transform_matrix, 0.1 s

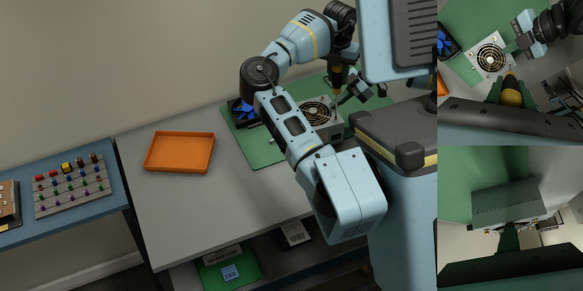R 552 21 113, 3 80 -60, -100 3 0, 0. L 501 39 268, 0 -1 -100, -71 -71 1, 31. Base. Camera -571 575 1235, 69 -10 -71, -26 -96 -13
right matrix: -0.017 -1.000 0.026 0.552 -0.596 0.031 0.802 0.021 -0.803 -0.002 -0.596 0.113; gripper: 0.000
left matrix: 0.709 -0.705 -0.001 0.501 -0.705 -0.709 -0.011 0.039 0.007 0.009 -1.000 0.268; gripper: 0.031
base: 0.000 0.000 0.000

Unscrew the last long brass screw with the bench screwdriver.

right matrix: -0.022 -1.000 0.021 0.552 -0.608 0.031 0.793 0.021 -0.794 0.005 -0.609 0.105
left matrix: 0.965 -0.264 0.000 0.503 -0.264 -0.965 -0.006 0.041 0.001 0.005 -1.000 0.264; gripper: 0.000
